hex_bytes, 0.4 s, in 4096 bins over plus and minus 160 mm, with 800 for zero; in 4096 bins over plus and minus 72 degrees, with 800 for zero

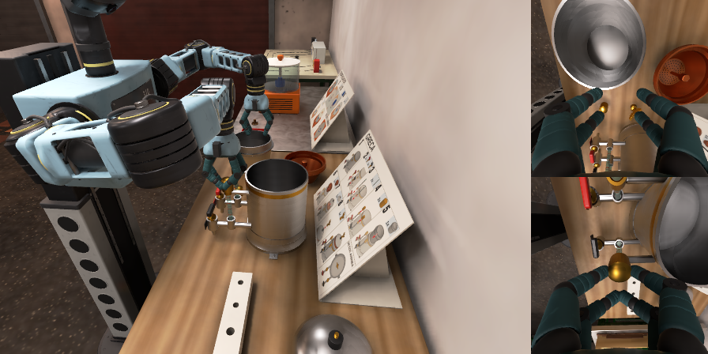R -108 413 608, -1 99 -12, 99 -1 -12, 23, tips 19 -19 129, 19 20 130, -19 5 125, -19 -5 125. L -36 433 975, 0 100 -1, 99 0 -10, 44, tips 19 30 131, 19 -30 131, -19 -30 131, -19 30 131. Base. Camera 634, -1 55 84, 100 2 0

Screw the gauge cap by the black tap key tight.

85374D7F38AF7FAD9FED18008008008008008008008008008008008008008008008008008009BD800800800800800800800800800800800800800800800
